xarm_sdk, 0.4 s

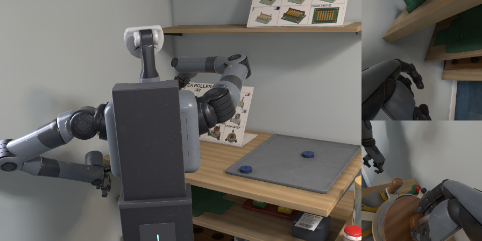R 641 -30 1005, -2 0 -100, 10 100 0, 23, tips 17 25 123, 25 64 125, 6 65 124, -13 42 57. L 401 258 722, 0 0 -100, -100 -9 0, 16, tips 18 -24 107, 26 -69 109, 6 -44 75, -13 -40 67. Base. Camera -1278 -102 1530, 96 1 -29, -1 -100 -7
right.set_servo_cartesian([640.6, -29.9, 1004.7, -180.0, -1.1, 174.4])
right.set_gripper_position(200)
right.move_thumb(16.6, 25.1, 123.3)
right.move_index(25.0, 63.9, 124.6)
right.move_middle(5.6, 64.5, 124.4)
right.move_ring(-13.5, 42.1, 56.7)
left.set_servo_cartesian([401.1, 258.4, 722.5, 180.0, -0.1, -84.8])
left.set_gripper_position(141)
left.move_thumb(17.5, -24.0, 107.4)
left.move_index(26.0, -68.8, 109.0)
left.move_middle(5.6, -43.9, 74.9)
left.move_ring(-13.1, -40.4, 66.6)
base.move(0.0, 0.0, 0.0)

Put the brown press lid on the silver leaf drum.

right.set_servo_cartesian([642.5, 2.7, 996.0, -179.9, -0.6, 178.9])
right.set_gripper_position(68)
right.move_thumb(19.7, 50.6, 115.3)
right.move_index(24.1, 51.1, 120.6)
right.move_middle(5.6, 52.5, 119.4)
right.move_ring(-13.2, 41.3, 57.2)
left.set_servo_cartesian([400.7, 258.1, 722.5, 180.0, -0.1, -84.8])
left.set_gripper_position(142)
left.move_thumb(17.6, -23.8, 107.4)
left.move_index(26.3, -68.1, 109.0)
left.move_middle(5.6, -44.0, 74.2)
left.move_ring(-13.1, -40.4, 66.7)
